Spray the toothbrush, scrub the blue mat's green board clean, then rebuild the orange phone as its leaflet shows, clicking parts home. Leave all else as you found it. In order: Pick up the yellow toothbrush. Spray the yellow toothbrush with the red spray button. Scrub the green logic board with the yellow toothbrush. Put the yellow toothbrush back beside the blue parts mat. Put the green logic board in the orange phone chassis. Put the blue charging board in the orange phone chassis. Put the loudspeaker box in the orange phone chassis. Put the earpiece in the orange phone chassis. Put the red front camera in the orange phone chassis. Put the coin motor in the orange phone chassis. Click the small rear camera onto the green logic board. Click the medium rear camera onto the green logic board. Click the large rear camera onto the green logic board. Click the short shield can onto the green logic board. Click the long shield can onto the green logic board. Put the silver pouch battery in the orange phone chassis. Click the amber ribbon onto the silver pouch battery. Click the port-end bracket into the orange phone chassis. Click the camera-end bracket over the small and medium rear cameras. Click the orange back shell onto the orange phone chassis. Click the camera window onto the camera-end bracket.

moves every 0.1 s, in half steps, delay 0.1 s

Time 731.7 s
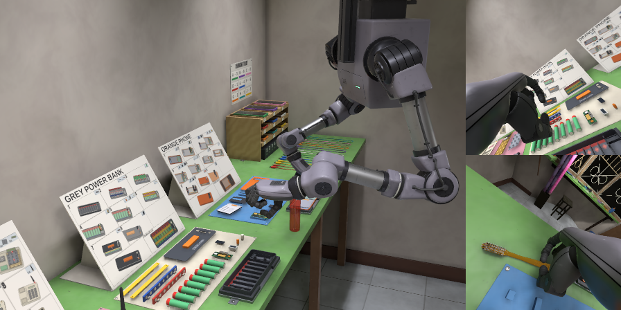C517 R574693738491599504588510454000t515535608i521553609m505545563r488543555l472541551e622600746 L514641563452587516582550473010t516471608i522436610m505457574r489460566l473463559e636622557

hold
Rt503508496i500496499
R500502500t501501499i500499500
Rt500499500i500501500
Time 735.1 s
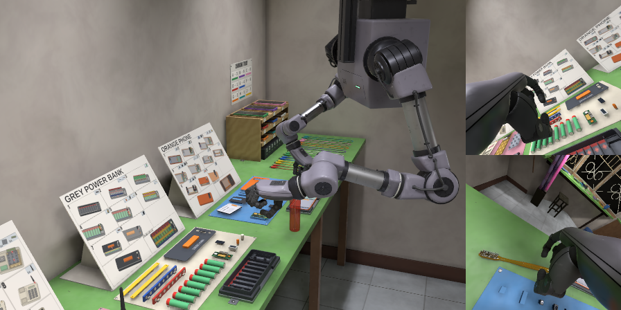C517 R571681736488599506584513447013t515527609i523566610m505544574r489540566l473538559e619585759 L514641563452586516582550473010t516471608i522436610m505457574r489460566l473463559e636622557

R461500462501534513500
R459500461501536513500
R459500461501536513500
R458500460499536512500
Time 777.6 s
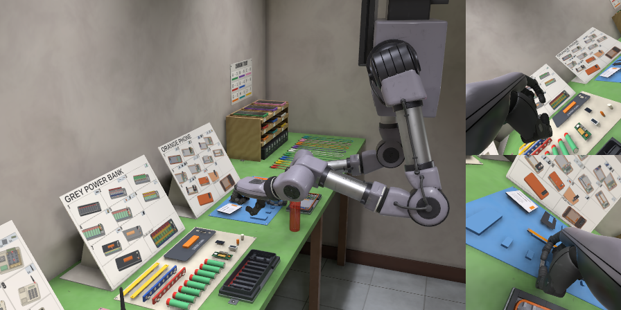C517 R540692691501600500413500549003t515533608i522559609m505544567r488541559l473538554e634627650 L505641571461587531568550447010t516471608i522436610m505457574r489460566l473463559e618622524

R522452514t501504499m500501498r500501499l500501499
R548452529500502500500
R571472543
R584492552500504500500
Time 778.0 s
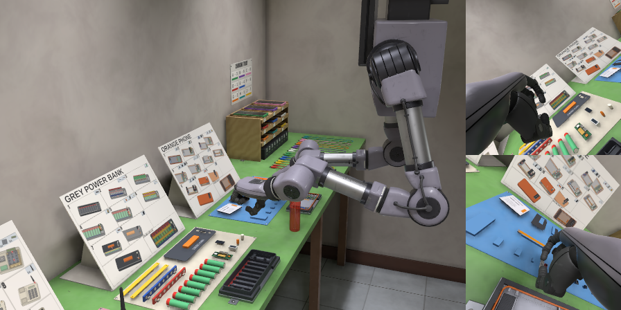C517 R546683695500600500413500550004t516533608i522559609m505545564r488542558l472539552e640626651 L505641571461586531568550447010t516471608i522436610m505457574r489460566l473463559e618622524

R590502554
R590504554500504500500
R584506550500504500500
R571510543
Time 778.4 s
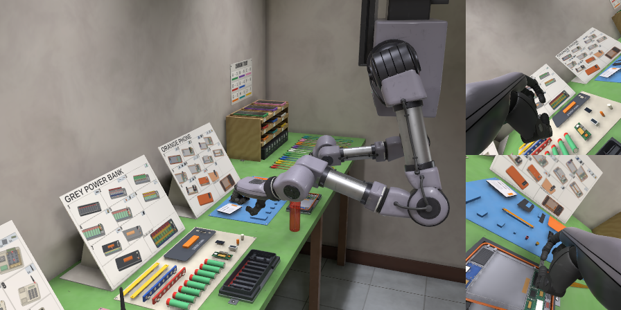C517 R565683706500600500414500552004t516533608i522559609m505545564r488542558l472539552e659621665 L505641571461587531568550447010t516471608i522436610m505457574r489460566l473463559e618622524

R551514530500502500500
R530518517
R511516506
R503512501
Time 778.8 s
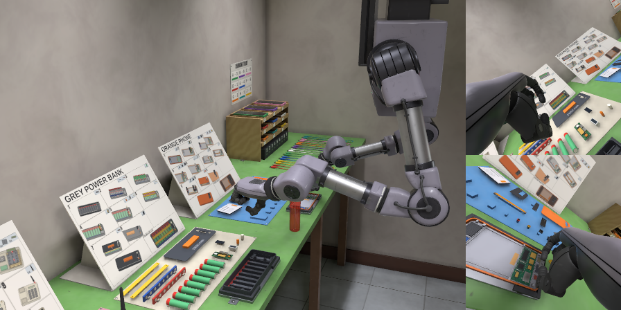C517 R574686712500600500415500553004t516533608i522559609m505545564r488542558l472539552e670614675 L505641571461587531568550447010t516471608i522436610m505457574r489460566l473463559e618622524

hold
hold
hold
R502508499
R503514501
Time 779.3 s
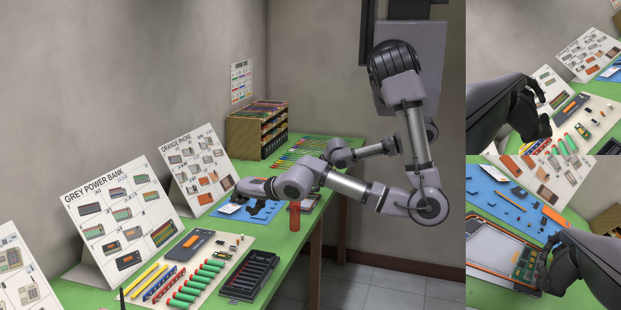C517 R575687712500600500415500553004t516533608i522559609m505545564r488542558l472539552e669614675 L505641571461587531568550447010t516471608i522436610m505457574r489460566l473463559e618622524

R503512501
hold
R500502500t500504498i500496498
hold
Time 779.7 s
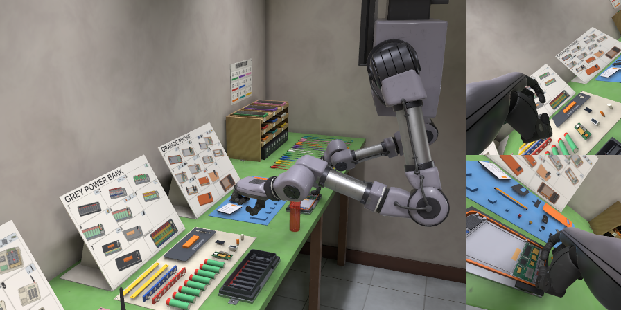C517 R575689712500600500415500553004t516533608i522559609m505545564r488542558l472539552e669615674 L505641571461587531568550447010t516471608i522436610m505457574r489460566l473463559e618622524

hold
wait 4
Rt500502499i500498499
Rt501500500i500499500
Rt500499500i500501500
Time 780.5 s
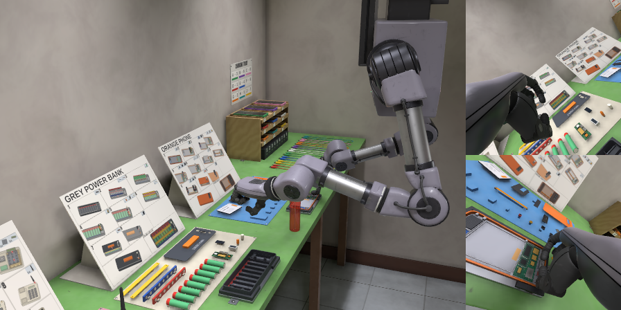C517 R575689712500600500415500553004t515533608i522559609m505545564r488542558l472539552e669615674 L505641571461587531568550447010t516471608i522436610m505457574r489460566l473463559e618622524

hold
Rt499498500i500502500
Rt500496500i501504500m500499504r500499504l500499503
Rt500497500m500499507r500499505l500499504
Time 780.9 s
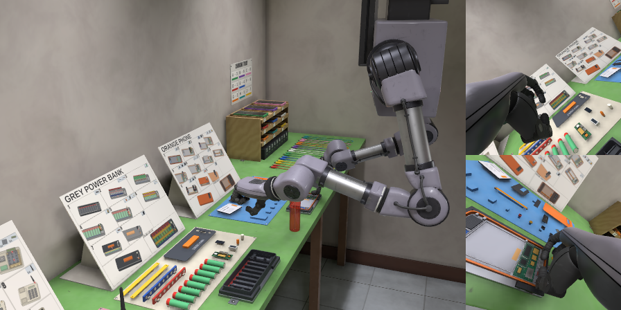C517 R575689712500600500415500553006t515532608i522560609m505545564r488542558l472539552e669615674 L505641571461587531568550447010t516471608i522436610m505457574r489460566l473463559e618622524

Ri500503500m500499507r500499506l500499505
Rm500500505r500499504l500499504
Rm500500503r500499503
R498498501
